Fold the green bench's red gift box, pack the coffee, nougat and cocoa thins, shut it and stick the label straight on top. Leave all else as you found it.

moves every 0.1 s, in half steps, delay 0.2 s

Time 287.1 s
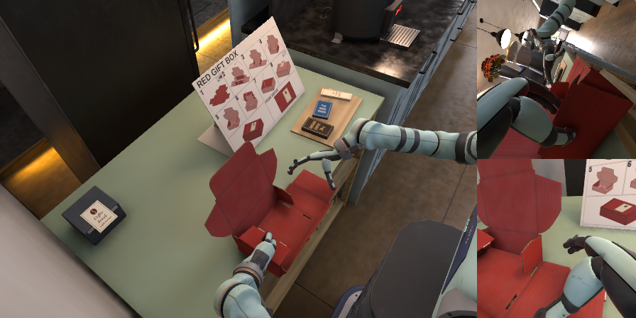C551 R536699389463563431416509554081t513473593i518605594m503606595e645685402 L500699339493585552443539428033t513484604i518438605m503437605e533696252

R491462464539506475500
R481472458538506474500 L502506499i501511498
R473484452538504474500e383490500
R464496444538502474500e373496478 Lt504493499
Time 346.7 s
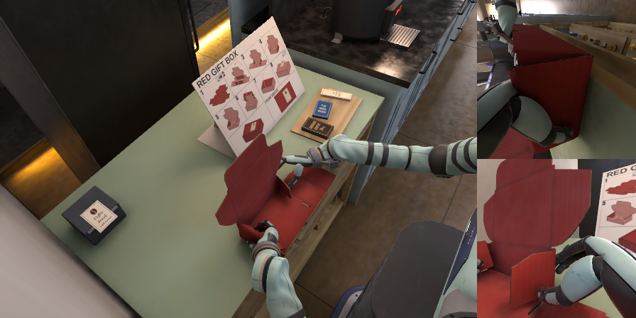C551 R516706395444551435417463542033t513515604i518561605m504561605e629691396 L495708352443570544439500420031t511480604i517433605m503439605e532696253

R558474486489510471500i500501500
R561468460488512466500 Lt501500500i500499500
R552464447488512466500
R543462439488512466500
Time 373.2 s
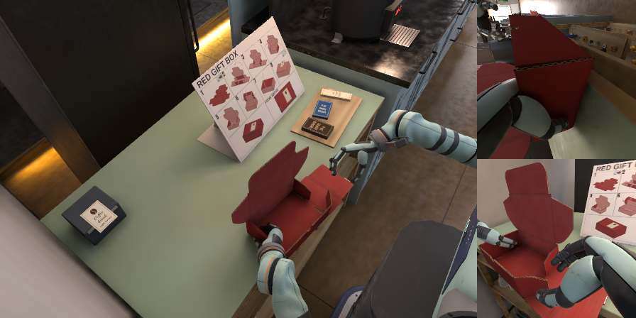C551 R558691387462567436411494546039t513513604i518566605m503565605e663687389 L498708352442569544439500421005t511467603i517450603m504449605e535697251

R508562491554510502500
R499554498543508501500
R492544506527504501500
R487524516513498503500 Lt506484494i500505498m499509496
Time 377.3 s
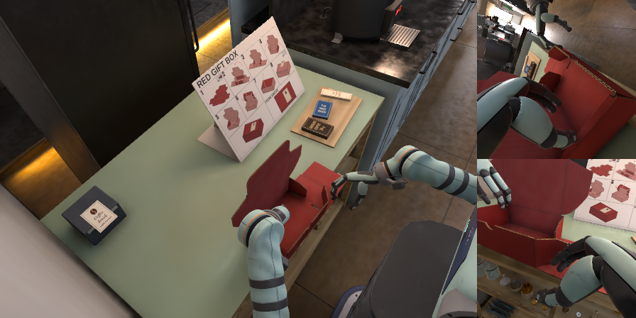C551 R558706376457577452421493561040t512513605i518566605m503565605e664695363 L508693354479596518436500423040t512487604i518435605m503435605e510684264

L511586514e542532507
L502566499e533528496
L499534496
L502522499
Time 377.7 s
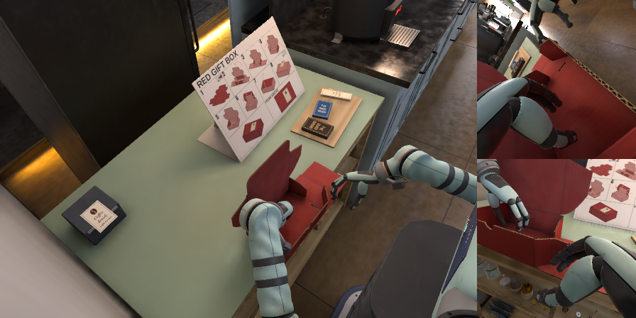C551 R558706376457576452421493561040t512513605i518566605m503565605e664695363 L513708361490599507438500422040t512487604i518435605m503435605e513685274

L502518499500500500500
L499520498
L499520498i501498501
R497498500 Lt502498500
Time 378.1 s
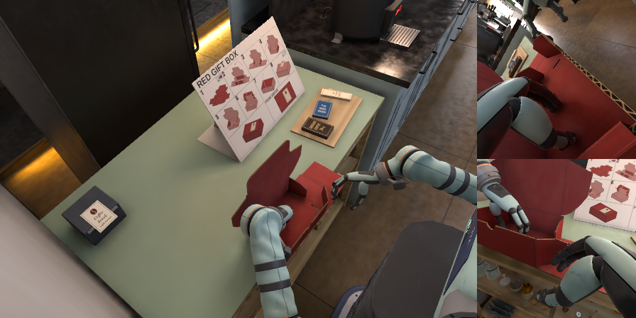C551 R559706376457576452421493561040t512513605i518566605m503565605e664695363 L513711361490599508438501422040t511488604i517436604m503435605e516687273

hold
R496498501500502500500 Li501496501
R478496508500508500500 Lt502497501i501496502
R456496513500510500500
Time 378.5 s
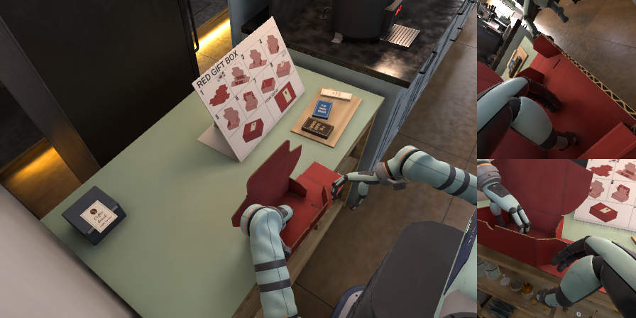C551 R558706376457576452421493561040t512513605i518566605m503565605e664695363 L513711361491599509438501422040t512488604i517436604m503435605e516687273

R443496503500508500500 Lt503497501i502495502
R440496484e442516499 Lt503497500
R452496464e460510499 Lt503497500
R469498450e478506495 Lt503497500i502494501
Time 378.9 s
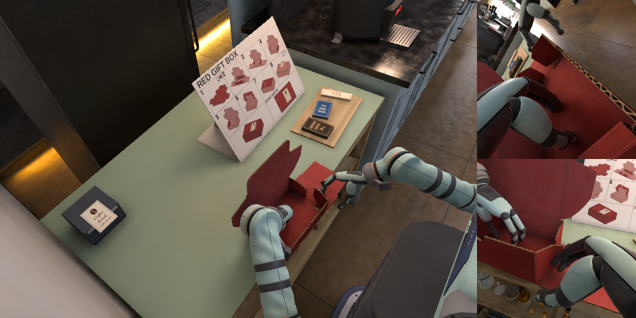C551 R549706377454576455425493565039t512513605i518565605m503565605e655698361 L513711361491599509438501422039t512488605i517436605m503435605e516687273

R487498446i500501500e498502491
R500496450e509498482 Lt503496500i501493501
R506496469
R502498496 Li501493500
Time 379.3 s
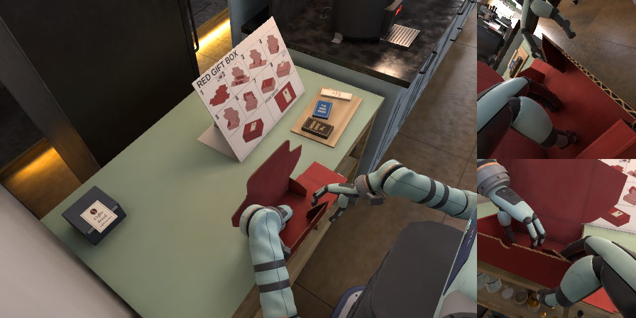C551 R543706367454577455425493566040t512513605i518566605m503565605e650700360 L513711361491599509438501422039t512488605i518436606m503435605e516687273

R493498532
R490498563 Li502493500
R516500575496502501500
R547500573491504502500i500499500
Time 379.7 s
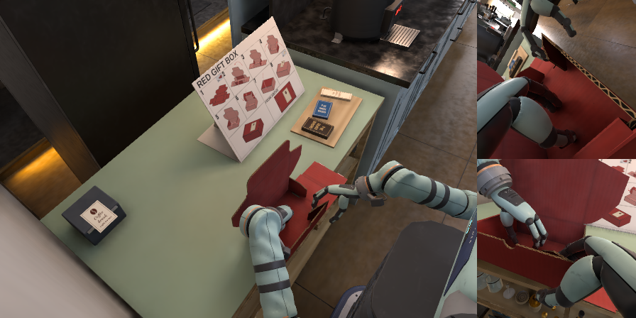C551 R543706368454576455425493565041t512513605i518567605m503565605e650699361 L513711361491599509438501422039t512487605i518435605m503435605e516687273

R567500553476512509500
R575500531462522516500
R579502523457526517500 Li501493501
R580504522454526517500
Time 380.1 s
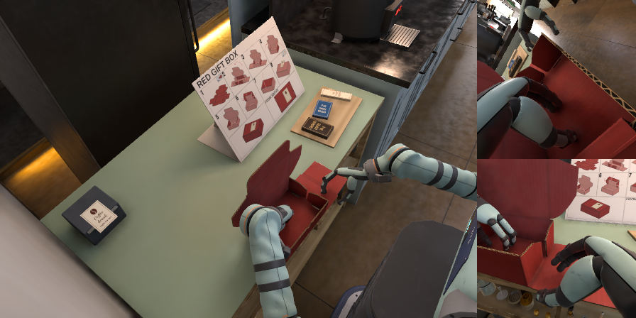C551 R551706381449570450428497569040t513513605i518566605m503565605e660695370 L513711361490599508438501422039t513487605i518435605m503435605e516687273

R581504519453526518500 Li501493501
R574504517457524517500e573446476
R544502513475516510500e543466486
R515502506490506503500e515488496
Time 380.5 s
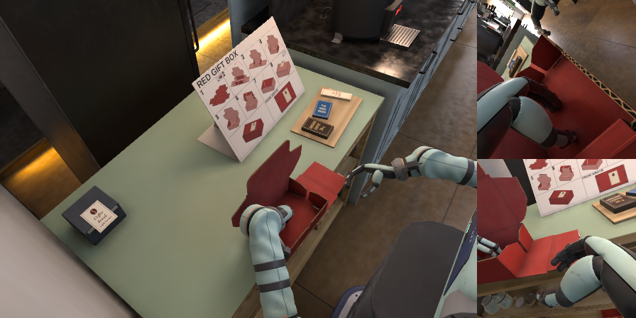C551 R569706385431544442442514580040t513513605i518566605m503565605e680684364 L513711361490599509438501422039t512487605i518435605m503435605e516687273

Re502498499 Li501492501
R497500500500500500500
Lt504498499
R497506503
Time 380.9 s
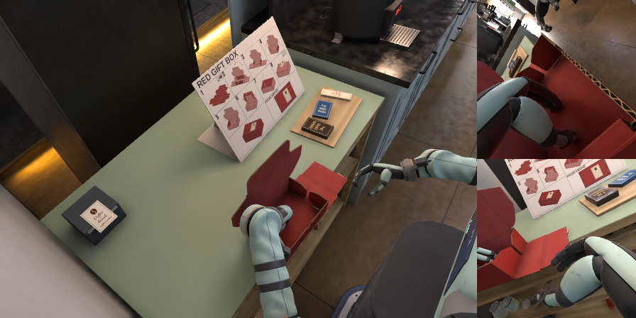C551 R574706387425533443447521582040t513513605i518566605m503565605e686680362 L513711361490599509438501422039t512487605i518435605m503435605e516687273

R491550508
R482590515 Lt503498500
R470564527
R463512531 Li502491501
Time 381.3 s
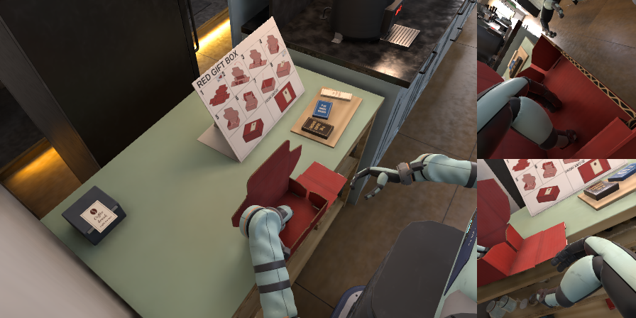C551 R573714388425533443447521582040t513513605i518566605m503565605e685681363 L513711361491599509437502422039t513486604i517435605m503435605e516687273

R474470519 Lt503498501
R488446505503498500500
R492440499519486507500e505492519 Lt502498501
R486444499537474513500e504484546
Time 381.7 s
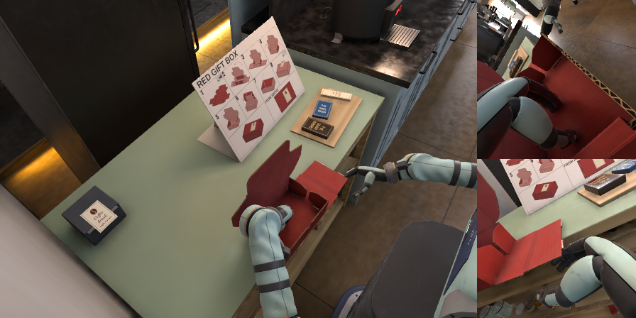C551 R567715392425533443446521582040t513513605i518566605m503565605e678685369 L513711361491599509437501422039t514486604i518435605m503435605e516687273

R482454497544470518500e500482560
R481462493544468518500e493484555 Lt502500500
R478466489545466517500e485494541 Li502490501
R477466488547466519500
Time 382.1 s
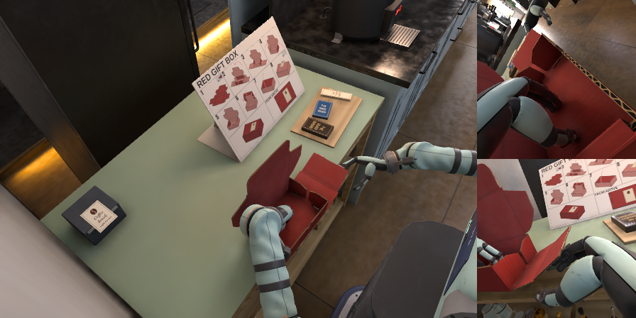C551 R565705391432541440433497574040t513513605i517565605m503565605e679682377 L513711361490599509438501422038t513486605i518435605m503435605e516687273

R474470488547466519500i501501500 Lt501500500
R473476489545466517500
R470478489544466518500
R470478489545466520500 Li501489501
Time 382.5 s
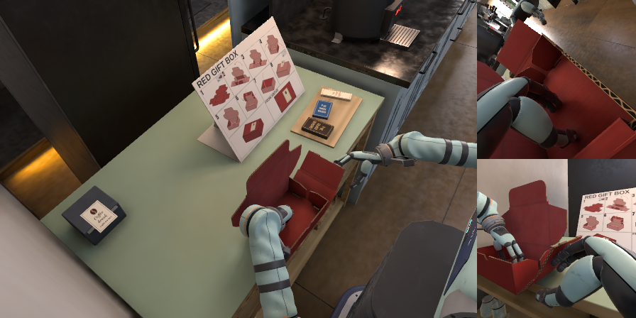C551 R560698389441554440420465548040t513513605i517565605m503565605e674682385 L513711361491599509438501422039t514486604i518435605m503435605e516687273

R470480489545468517500
R469484487545468517500i500502500
R469486487545468517500 Lt500500501i502488500
R470488489545468517500
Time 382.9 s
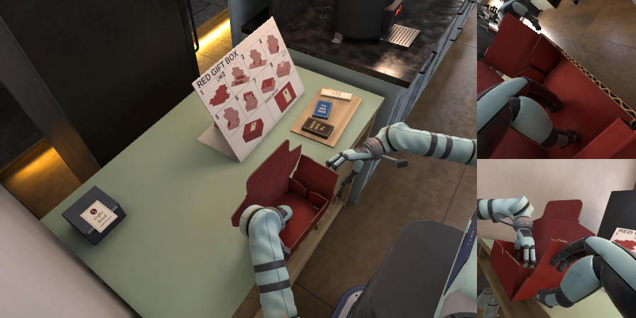C551 R553694386448568448419441505040t513513605i518565605m503565605e665685391 L513711361491599509437502422039t513487604i518436606m503435605e516687273

R467490488545466517500i500502501
R464492488545466517500 Li502488500
R463496487545468517500i500502501 Lt500501500
R463500487542470517500i500502500
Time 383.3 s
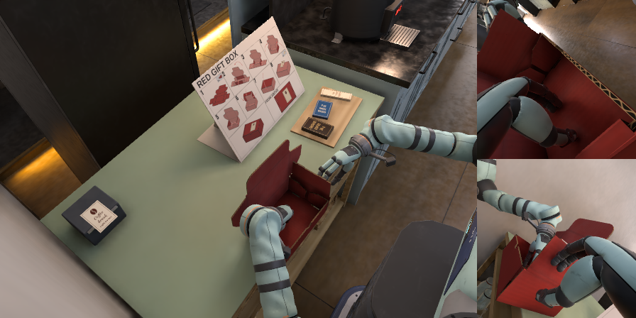C551 R546692384449577461432436464040t513513605i518566605m503565605e655685398 L513711361490599509438501422038t513486605i518435605m503435605e516687273

R461510488527484511500 Lt500502500
R461520488511500507500e466522481 Li502487500
R466530494507506505500
R473534499505506503500 Lt499502500
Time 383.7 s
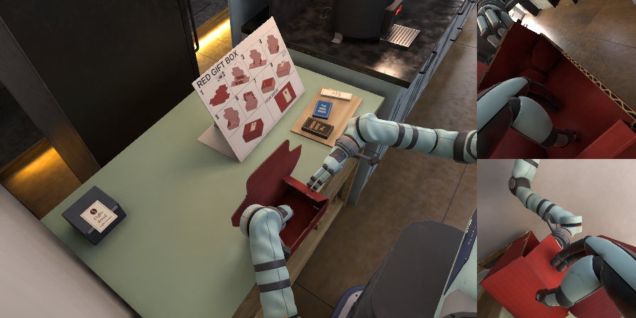C551 R539693382447580472446442438039t513513605i518564606m503565605e643685402 L513711361491599509438501422038t513486605i518435605m503435605e516687273

R483522501503504503500
hold
Ri499498500
Lt499503500
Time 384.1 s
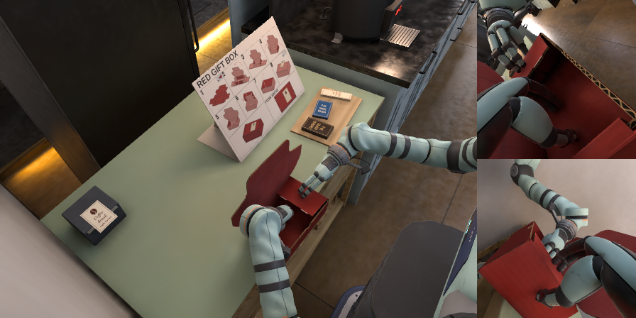C551 R533699381443579476447443438042t513513605i518569606m503566605e639689398 L513711361491599509438501422038t513486604i518435605m503435605e516687273

R498502501502502499500t500503500i500500499 Li502487500
R494504502514506499500t500505500
R488504502527510498500t500505500 Lt499504500
R488508505532510497500t500505500
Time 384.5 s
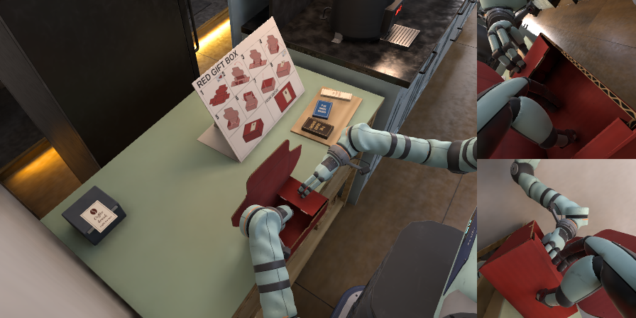C551 R533699381443579478446444437041t513514605i518569605m503566605e639690397 L513711361491599509438501422039t513486604i518435605m503435605e516687273

R491512505533510496500t500501500i500499501
R494514505534510498500t500506499i500494501m500498500 Lt498504501
R494514505534508500500i500493500
R495514507534508500500t500505499m500497500
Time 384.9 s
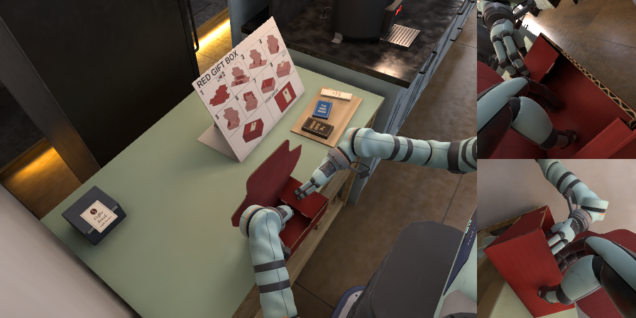C551 R531702383444583503440461430037t513518605i518570605m503566605e638690397 L513711361491599509438501422039t513486604i518435605m503435605e516687273

R494516508534508498500t500504499e491516474
R492516509534506498500i499495500m500497500e491514474 Lt499505501i502488501
R494514508536504499500t500503500i499495500e494512477
R496514508536502499500t500504500i500494500m500497500e495512478
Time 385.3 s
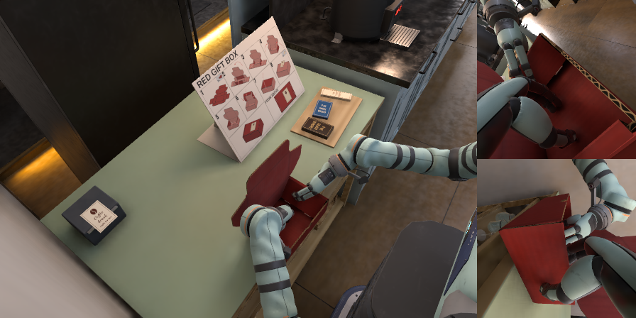C551 R530704384444580524436478426029t513523604i518566605m503563605e637692393 L513711361490599509438501422039t513486604i518433605m503435605e516687273

R496512508533502499500t500505499i500494499m500497499e496510483 Li502489500
R498506507520502499500t501506498i500493499m500496499e497506490 Lt499506500
Rt501506498i500493499m500496499
R499500506t500506499i500492499
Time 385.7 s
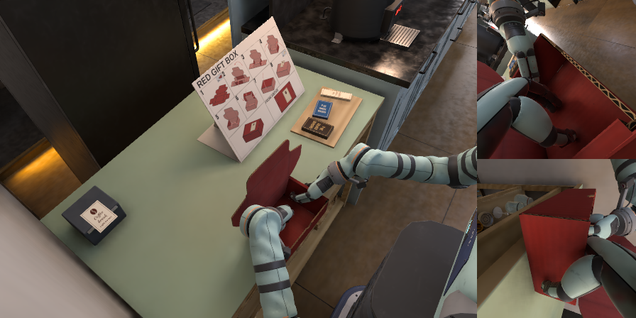C551 R529707386445570546435499424021t513527603i517563605m503560605e636694389 L513711361491599509438501422039t513486605i518434606m503435605e516687273

R499498506500500500500t500506499i500491499
R498498504t500507498i500490498m500496499 Lt499507500
R498496504t500509497i500489498m500495499
Rt500511496i500489498m500495499 Li502490500
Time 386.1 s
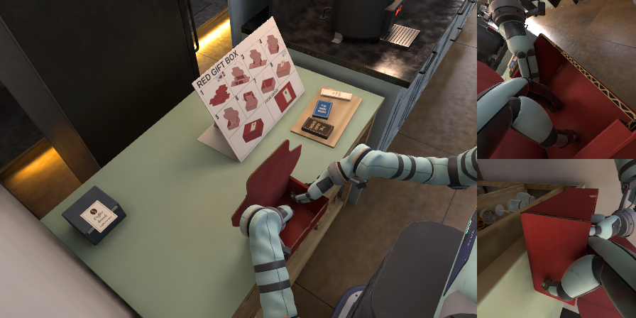C551 R529707386445569547435500424019t513529603i518562605m503559604e636695388 L513711361491599509438501422039t513486605i518434606m503435605e516687273

Rt500512496i500488498
Rt500513496m501495499
Rt500514495i499487497m501494499
Rt500515494i499486496
R498496504t500516493i499485496m500493498 Lt499507500
R498494504
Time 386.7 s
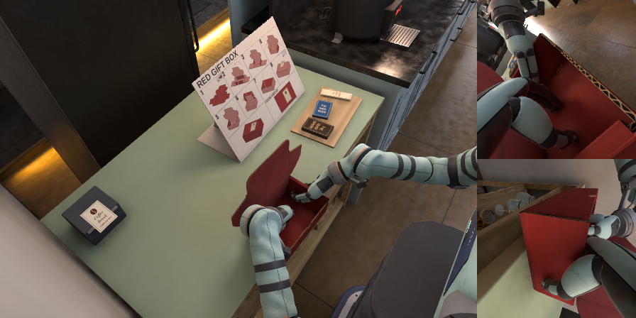C551 R529706386445569547435500424017t514530603i518561605m504558605e636695389 L513711361491599509438501422039t513487604i518434605m503435605e516687273

R498490504t500518492i499484496
R500488503 Lt499507501
Rt500520491i499482495m500491497
Rt500521491i499482495m500491497
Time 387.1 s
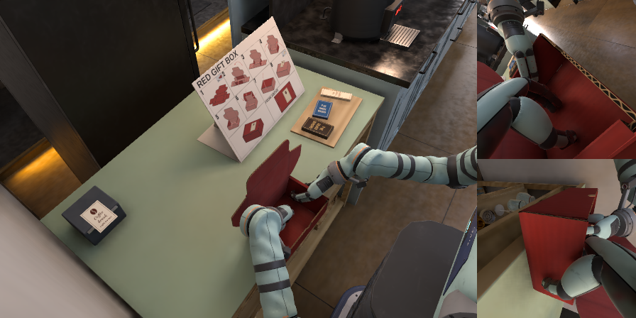C551 R529706387446569547435501424016t515530603i518560605m504557605e635695389 L513711361491599509438501422040t513487604i518434605m503435605e516687273

R498494501t500522490i499483495m500491497
R499498498t500523489i499485495m500492497 Li501490501
R499500496t500522489m500493498 Lt498506500
R499502496 Lt499499500i500499501m500501500
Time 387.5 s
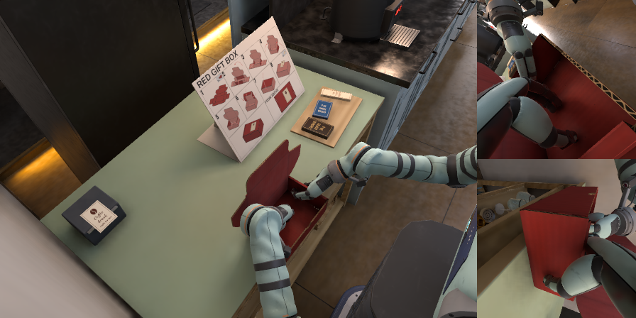C551 R529706387446569547435500424005t515534602i517551603m504552603e635694389 L513711361490599508438501422041t513488605i518433605m503435605e516687273

Ri500489496m500493498 Lt500493499i500504500m500502500
Lt501490498i500506499m500503499
Lt501490499
Lt501492499i500505500m500501500
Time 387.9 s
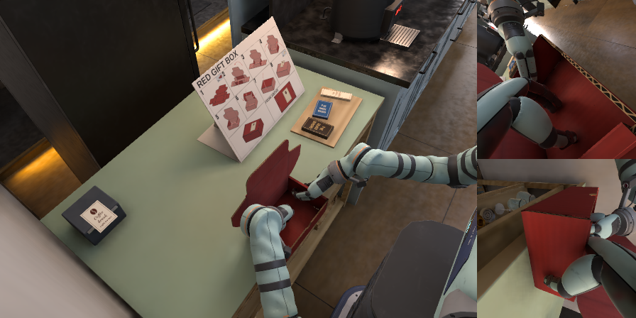C551 R529706387445569548434500424004t514534603i517551604m503551604e636694389 L513711361491599509438501422040t512488604i517433605m503436605e516687273

R497502497t500520490i500490497 Lt501495500i500504500m500499501
R497506497t500519491i500492497m501494497 Lt501496500i500503500m500498501
R497512497t500517492i499493498m501495498 Lt501497500
R497516497t500516493 Li501502500
R497522497i500494498 Lt501498500m500499500
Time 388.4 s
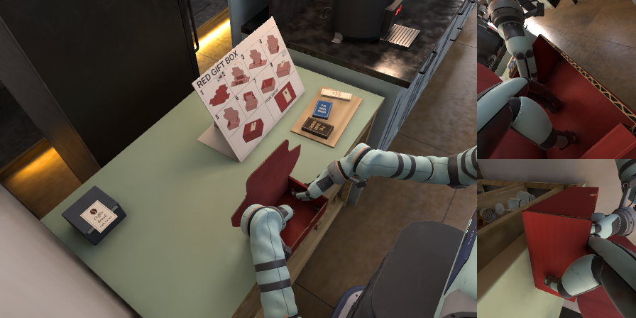C551 R529707387445569548434500425004t513534603i518550604m503551604e636695389 L513711361491599509438501422040t512487604i517433605m503436605e516687273

R497526500t503515493i500492497
R497528500m500496498
Lt501497500
Rt505515495i500493498m500496499 Lt501496500i501503501m500501500
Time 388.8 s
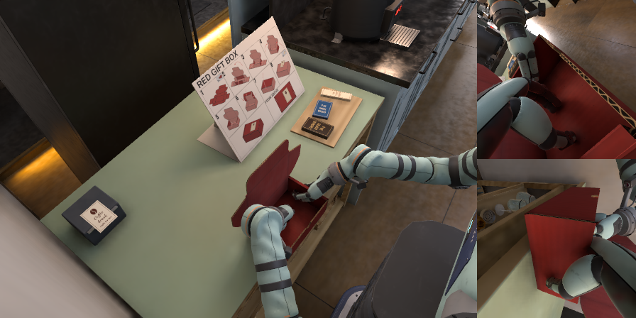C551 R529708387446570547434499425004t510533602i517550604m504551604e636695389 L513711361490599509438501422040t511487604i517433605m503435605e516687273

R496524501
Ri500494498m500497499
hold
Lt502497500m500499500
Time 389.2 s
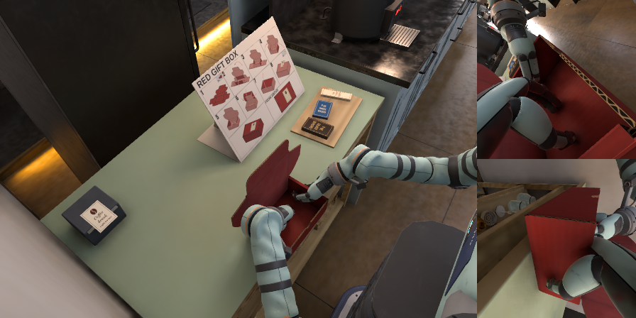C551 R529708387447571546434499425005t509532603i517549604m504550604e636695389 L513711361491599509438501422040t511487604i517433605m503436605e516687273

Rt504512495i500496498m500498499 Lt502498500i501502500
R495518504t502504499i500499500m500499500
R495512504t500499500i500501500m500501500 Lt501499500
R494506502505496503500t500499500i500501500m500501500 Lt502498501
R494500502504496502500t500498500i500502500m500502500 Lt502497501
R500486497495498494500t500498500i500503500m500503500 Lt502496500i501503500m500501499
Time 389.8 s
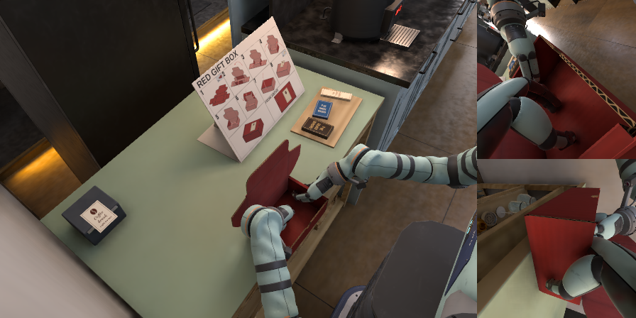C551 R529708387447571546434500425006t509531603i517550604m504551604e635695389 L513711361491599509438501422040t511487604i517433605m503435605e516687273

R507470489486500483500t500493500i500506500m500506500 Lm500501500
R510456484480500475500t502484500i500513501m500512501e462484526
R507448484476500471500t503485501i500513502m500511502 Lt501495500
R504442483472500466500i501508501m500508501 Lt501496500
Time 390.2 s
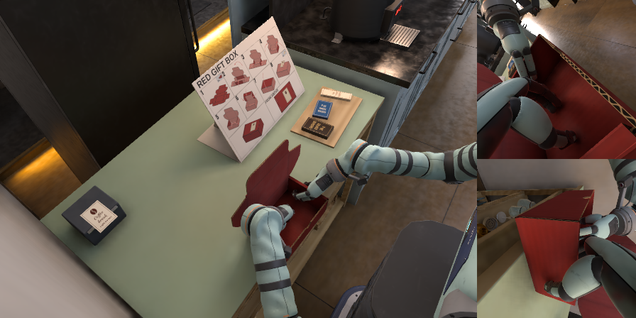C551 R530705386451576542435500424013t509528603i517553604m504554604e633693392 L513711361490599508438500422040t512487604i517433605m503436605e516687273

R501440489468502464500 L496518498t501497500
R500444510466510466500t501499500 L495506504504504505500
R501446530465520467500i500501500m500501500 L493496511510508512500t500498500i500503501m500499500
R502448537463524468500t501500500 L491490523519512523500
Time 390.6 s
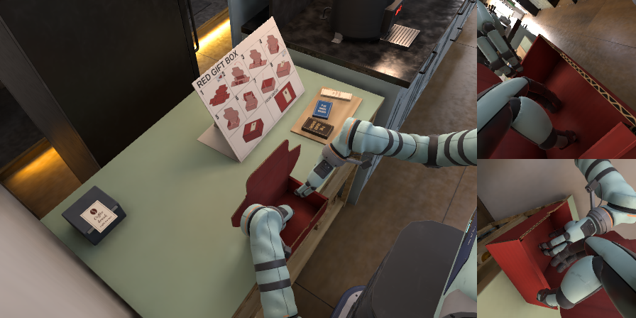C551 R532695382468591527435500424038t511514604i517565605m504564605e620685403 L513711361490599508438501422040t512487604i517433605m503436605e516687273

R503450539465524470500e479446543 L491488533528518531500t500502500i500499500
R505450537466524471500e482448538 L492490538532520533500i500499500m500499500
R505454535469524471500e487450534 L487490537531518531500
R502470522480516483500 L472494536519510520500
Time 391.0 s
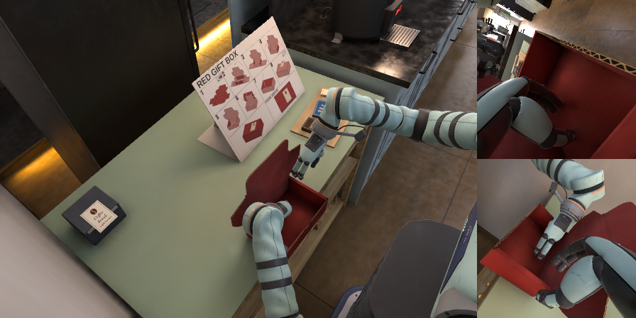C551 R533683389497600501423498436040t512513604i518566605m503566605e614673415 L510710367477595523430501428037t513485604i518435605m503435605e518688274

L463498533506500508500
L460496528
L462496523500496500500e491484530
L465496524
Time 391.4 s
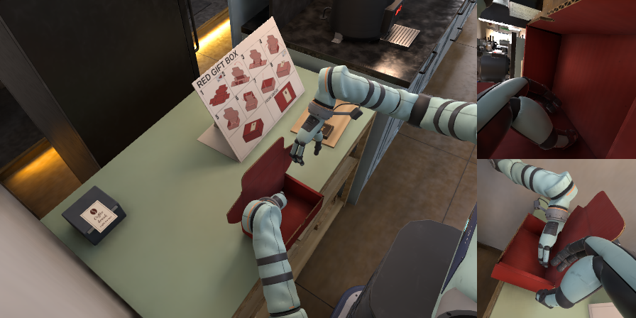C551 R534676394509599485416500446040t513513604i518566605m503566605e613666420 L504708376466586538425499434040t513487604i518434605m503434605e518688278

L468496524500496500500
L467498522501496502500
L472498516500494500500
L504496483496486495500
